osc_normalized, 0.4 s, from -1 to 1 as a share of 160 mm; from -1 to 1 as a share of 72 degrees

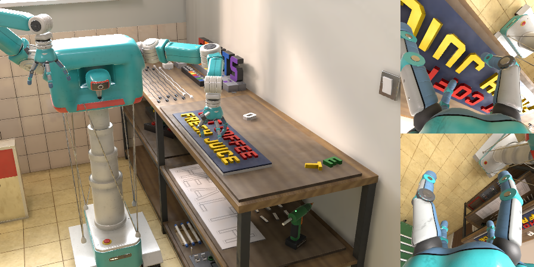R 359 -217 323, 0 0 -100, 0 100 0, 126, tips 0 -73 123, 72 0 123, 0 72 123, -72 0 123. L 548 386 71, -1 -2 -100, -6 -100 2, 68, tips 0 41 123, 97 0 107, 0 -41 123, -97 0 107. Base. Camera 2191 -264 844, -86 31 -40, 35 94 -2

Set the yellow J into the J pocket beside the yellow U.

[0.000, 0.000, 0.000, 0.000, 0.000, 0.000, -1.00, 0.000, 0.000, 0.000, 0.000, 0.000, 0.000, 0.000, 0.000, 0.000, 0.000, 0.000, 0.000, -0.003, 0.001, 0.300, 0.000, 0.000, 0.000, -0.09, 0.000, 0.000, 0.000, 0.000, 0.000, 0.000, 0.000, 0.000, 0.000, 0.000, 0.000, 0.000, 0.000, 0.000, 0.000]
